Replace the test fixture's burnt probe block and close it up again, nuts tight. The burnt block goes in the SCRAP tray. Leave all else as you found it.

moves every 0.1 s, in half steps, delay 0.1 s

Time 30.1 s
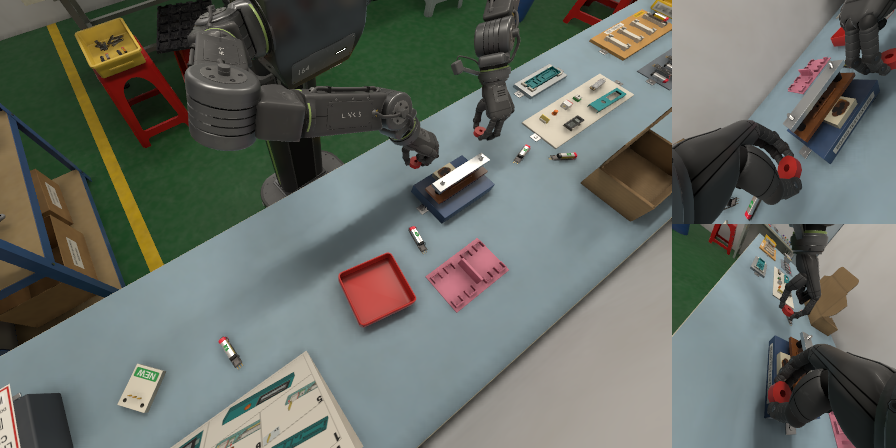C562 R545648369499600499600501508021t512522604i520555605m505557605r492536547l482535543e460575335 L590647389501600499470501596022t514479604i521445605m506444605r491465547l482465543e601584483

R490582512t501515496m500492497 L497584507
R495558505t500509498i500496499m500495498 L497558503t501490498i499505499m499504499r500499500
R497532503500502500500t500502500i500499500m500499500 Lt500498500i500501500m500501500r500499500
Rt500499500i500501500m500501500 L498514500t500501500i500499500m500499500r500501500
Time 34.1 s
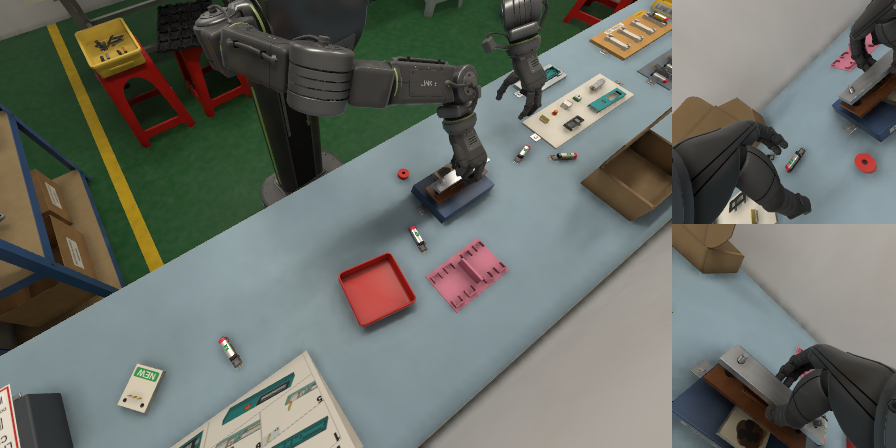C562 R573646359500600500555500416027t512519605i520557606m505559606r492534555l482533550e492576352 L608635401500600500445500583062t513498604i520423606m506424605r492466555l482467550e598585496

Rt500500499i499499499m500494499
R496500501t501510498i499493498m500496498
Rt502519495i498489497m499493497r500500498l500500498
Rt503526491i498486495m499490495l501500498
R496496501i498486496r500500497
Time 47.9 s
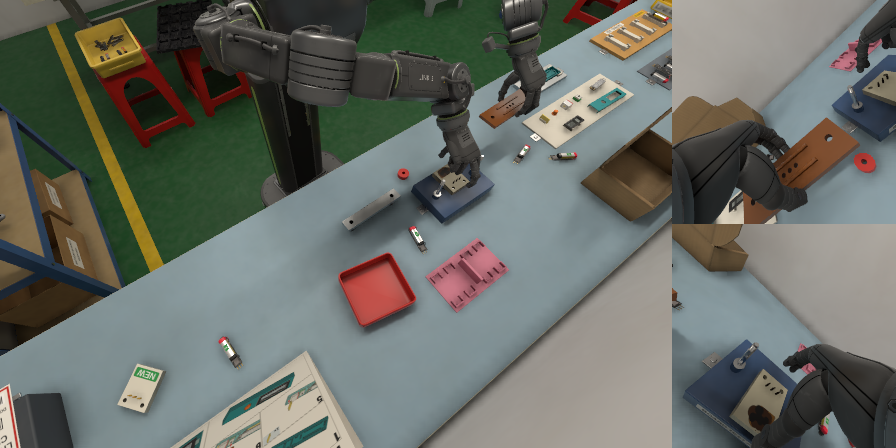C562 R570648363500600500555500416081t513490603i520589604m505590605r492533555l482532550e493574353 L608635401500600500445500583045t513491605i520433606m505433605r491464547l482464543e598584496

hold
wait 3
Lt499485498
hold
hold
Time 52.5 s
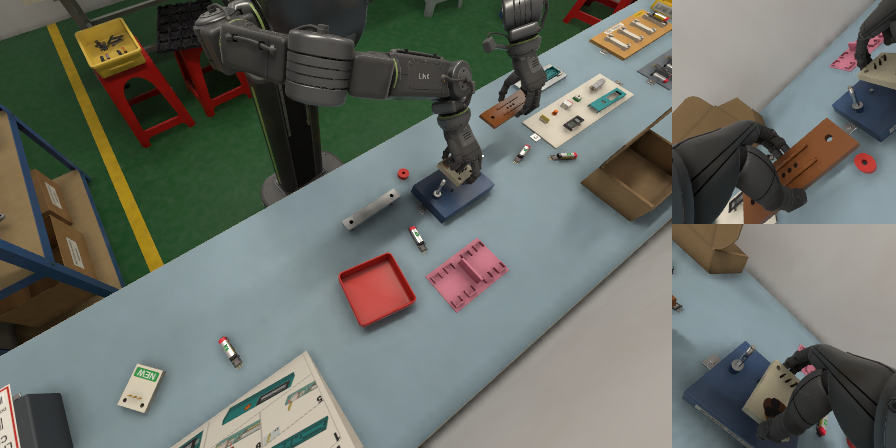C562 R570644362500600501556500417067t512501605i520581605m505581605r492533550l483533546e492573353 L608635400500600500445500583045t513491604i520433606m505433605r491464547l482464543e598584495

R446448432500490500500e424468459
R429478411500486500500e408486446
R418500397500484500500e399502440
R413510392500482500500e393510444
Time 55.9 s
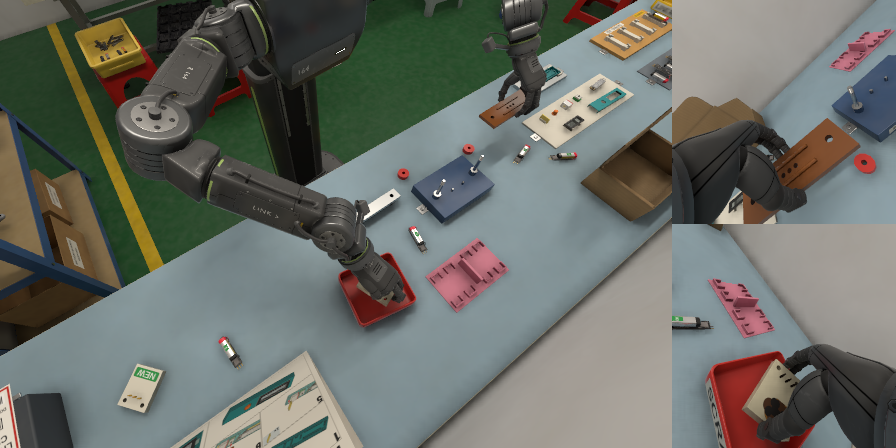C562 R519654295500600500581500442067t513501604i520581605m505581605r491536547l482535542e433585332 L608635400500600500445500583045t512491604i520433606m505433605r491464547l482464543e598584496

R498544500e518514496
R498532500t500511501i500494501m500495500e512512497
R498520502t500504500i500498500m500498500e512508497
R498510502t500499500i500501500m500501500
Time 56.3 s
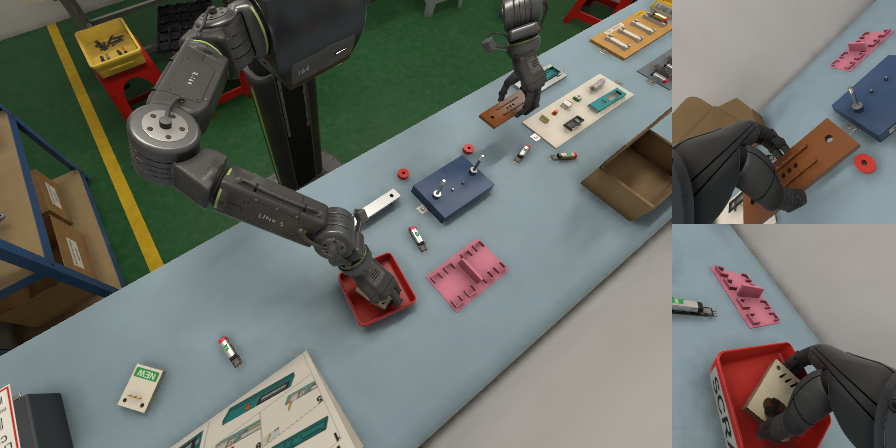C562 R519661295500600500581500442067t513501605i520581605m505581605r491536547l482535542e434588331 L608635400500600500445500583045t512491604i520433606m505433605r491464547l482464543e598584496

Rt500499500
R498496502t500498500i500502500m500502500
R498476502t500498500i500502500m500503500
R498454502t500497500i500504500m500504500
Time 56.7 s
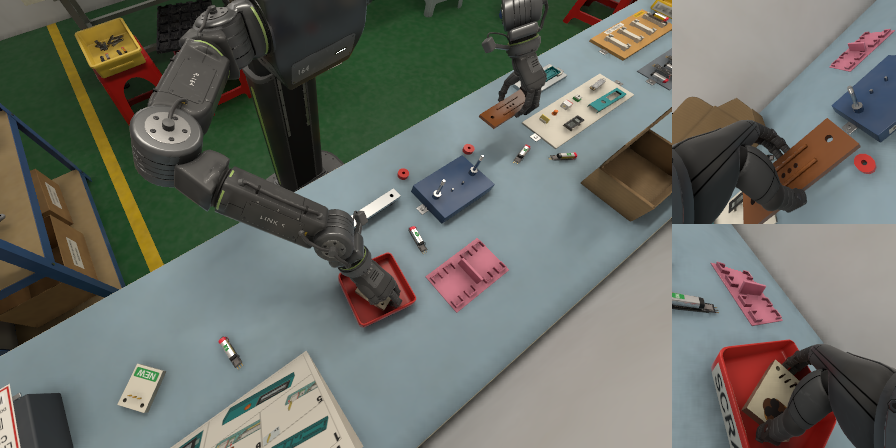C562 R519662295500600500581500442071t512498604i520582605m505582605r491536547l482535542e434589331 L608635400500600500445500583045t512491604i520433606m505433605r491464547l482464543e598584496

R498434500t500496500i500502500m500502500r500499502l500499501
R492428502500502500500r500499503l501498505
R471442496500506500500i500499500l500499503
R445462492500514500500t500497500i500502500m500502500r500499505l501498503e455484510
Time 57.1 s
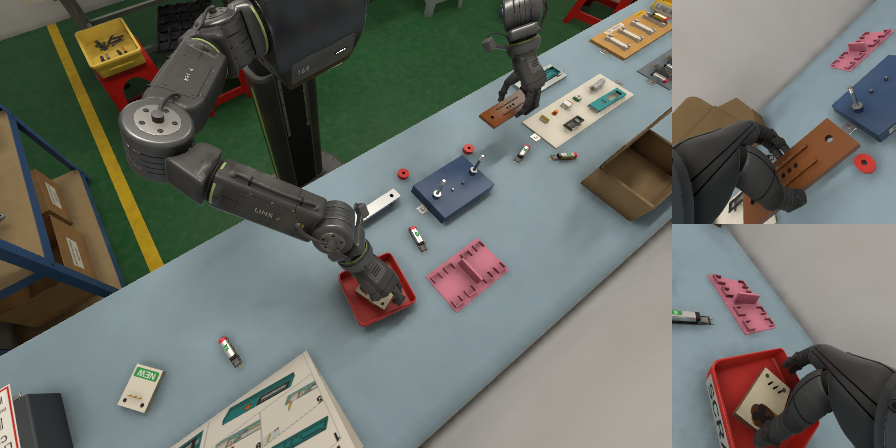C562 R519654295500600499581499442079t512494604i520585605m505585605r491535549l482534544e432586332 L608635400500600500445500583045t512491604i520433606m505433605r491464547l482464543e598584496

R411480485500522500500t500497499i500503499m500503500l500499504
R385490482502530500500r500500504e409516522
R366496478502534500500r500500502e394524531
R360496478500538500500
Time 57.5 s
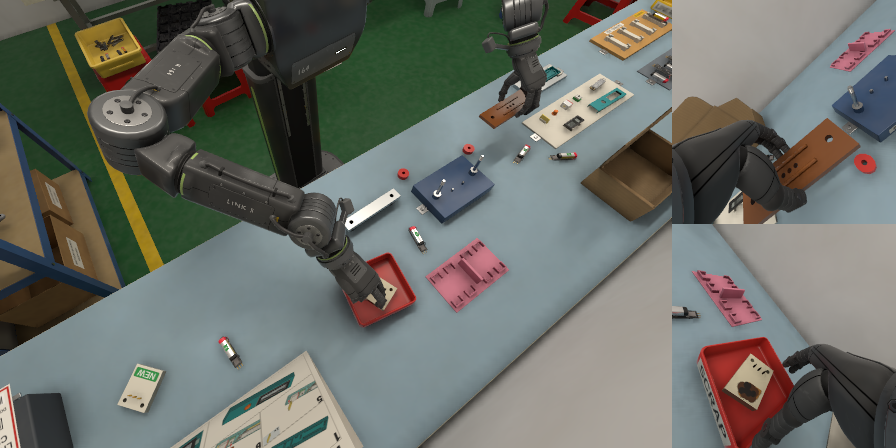C562 R507649293500600500575499433081t512491603i520588605m505588605r491534554l482532549e422584334 L608635400500600500445500583045t512491604i520433606m505433605r491464547l482464543e598584496

R358496476500538500500r500500501
R358496478500538500500 L498498502
R358498476500538500500
R358496476500538502500
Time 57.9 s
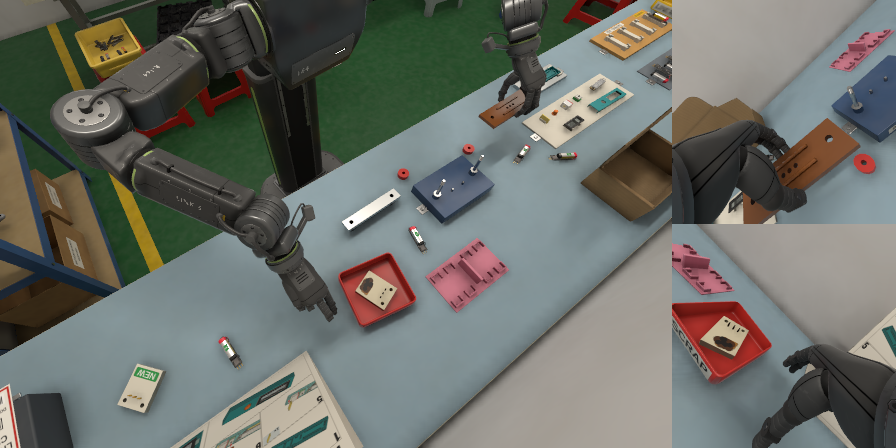C562 R485649289501600500559499419081t512491603i520588604m505588605r491534555l482533550e404589341 L608635400500600500445500583045t512491604i520433606m505433605r491464547l482464543e598584496

R357498474500538502500
R360498467500538502500
R364498458500538500500
R368496447500540500500
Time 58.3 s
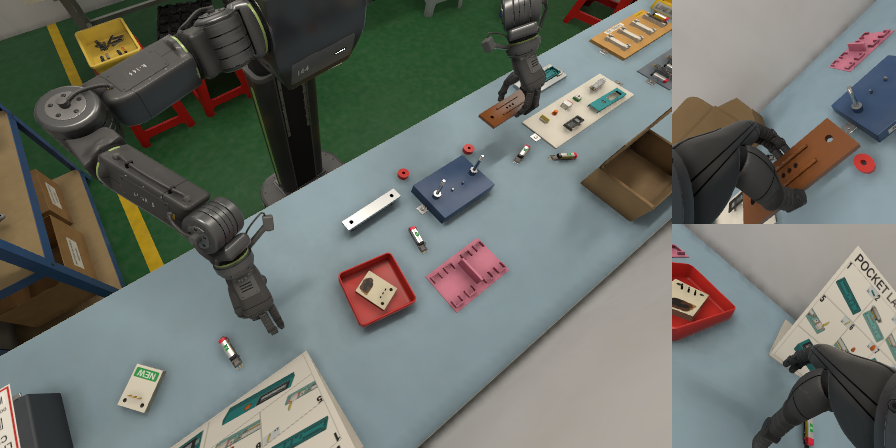C562 R462648284501600500541499409081t512491603i520588604m505588605r491534555l482533550e391594350 L608635400500600500445500583045t512491604i520433606m505433605r491464547l482464543e598584496

R372496438500540502500
R374496431500540502500
R377496427500540502500
R379496424500542500500
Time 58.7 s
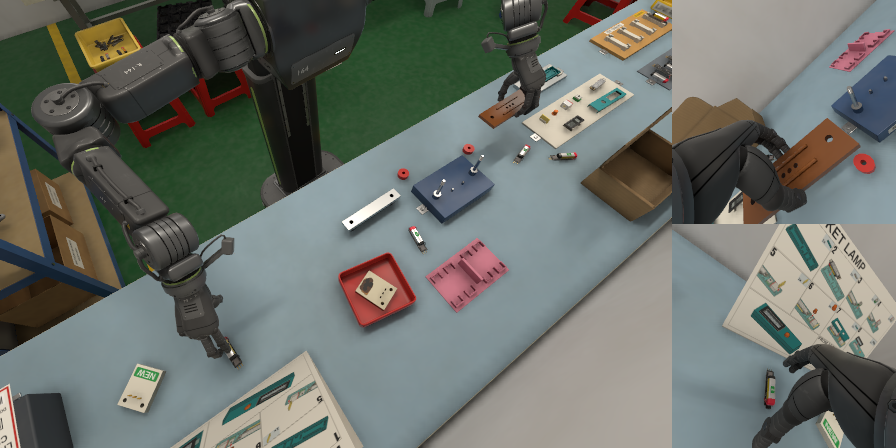C562 R441648274501600500520500402081t512491603i520588604m505588605r491534555l482533550e387597354 L608635400500600500445500583045t512491604i520433606m505433605r491464547l482464543e598584496

R379496424498542500500
R381496424498542500500
R383494423498540502500e534484468
R390496428498538502500e543480462 Le500494498
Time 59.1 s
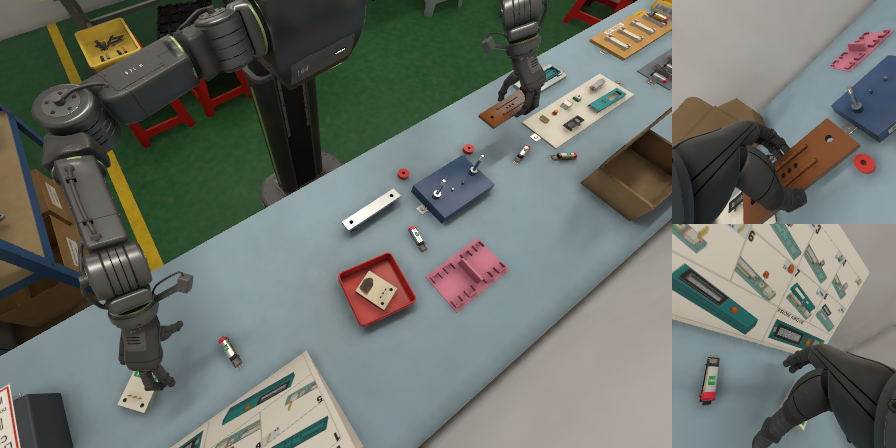C562 R421648262501600500497500400081t512491603i520588604m505588605r491534555l482533550e388596353 L608635400500600500445500583045t512491604i520433606m505433605r491464547l482464543e598584496

R409504442498530502500
R433514457497522503500
R461528474497514503500
R483540487
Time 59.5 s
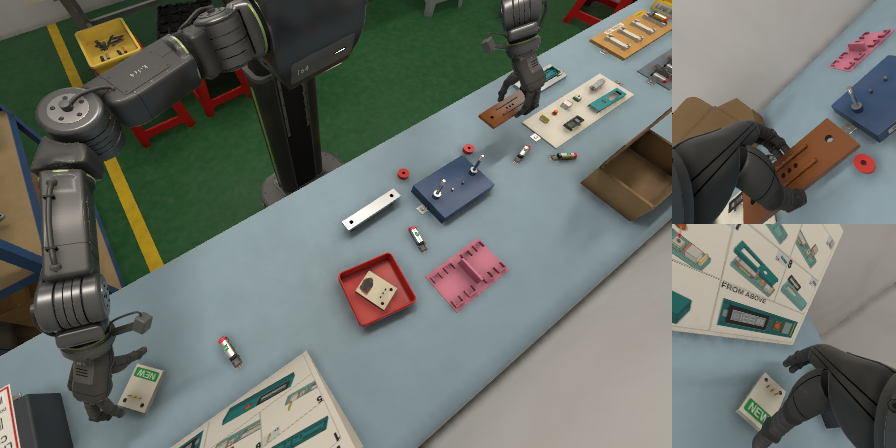C562 R406649252501600501479501402081t512491603i520588604m505588605r491534555l482533550e394594348 L608635400500600500445500583045t512491604i520433606m505433605r491464547l482464543e598584495

R493534495
hold
hold
hold
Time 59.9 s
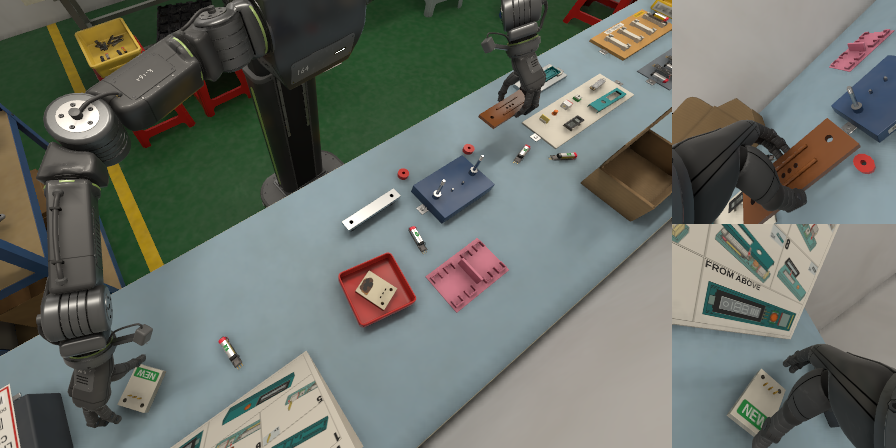C562 R403655250500600500476500403081t512491603i520588604m505588605r491534555l482533550e397595346 L608635400500600500445500583045t512491604i520433606m505433605r491464547l482464543e598584495

hold
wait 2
R503498503
R503496503
hold
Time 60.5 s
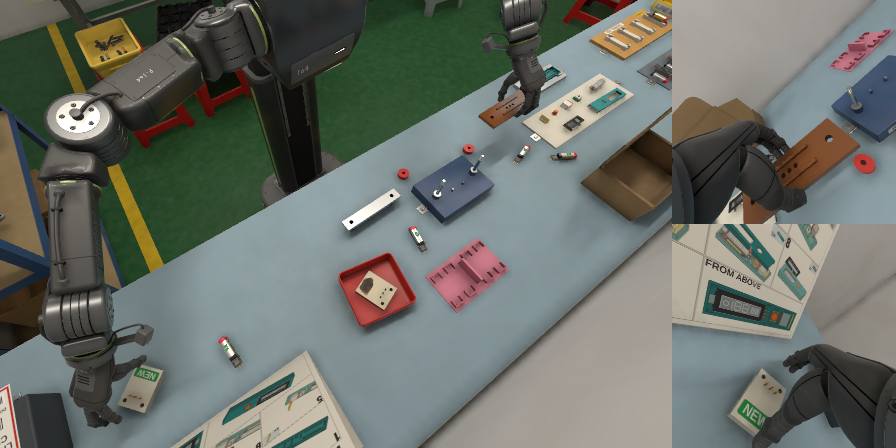C562 R403655250500600500476500403081t512491603i520588604m505588605r491534555l482533550e397595346 L607635400500600500445500583045t512491604i520433606m505433605r491464547l482464543e598584495

hold
hold
R503516503
R503536503502500500500
R503548503
